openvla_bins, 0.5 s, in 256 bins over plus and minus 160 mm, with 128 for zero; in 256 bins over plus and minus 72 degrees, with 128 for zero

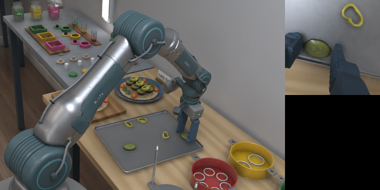R 148 134 1439, -15 80 58, -52 -57 64, 49. Base. Camera 868, 9 -85 -52

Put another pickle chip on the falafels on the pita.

128 131 129 128 128 128 139 128 128 128
